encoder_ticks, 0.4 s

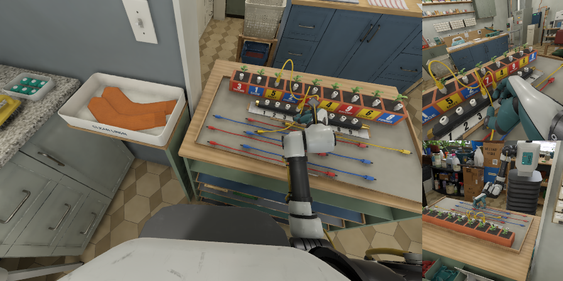R joints 4 10 105 -16 -53 87, 544 -323 94, 69 28 -66, 43 -90 7, 10, tips 18 29 107, 18 65 107, 6 43 74, -10 40 66, -21 39 59. Torso joints 384. Base. Head 3 57. Camera 69 1 631, 53 3 -85, 6 -100 0
2099,2164,3246,1869,1444,3042,10,18,29,107,18,65,107,6,43,74,-10,40,66,-21,39,59,384,0,0,2048,2085,2696

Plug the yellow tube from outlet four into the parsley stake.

2083,2321,3323,2234,1379,2771,11,18,28,107,18,65,107,6,43,74,-10,41,66,-21,39,59,384,0,0,2048,2085,2696
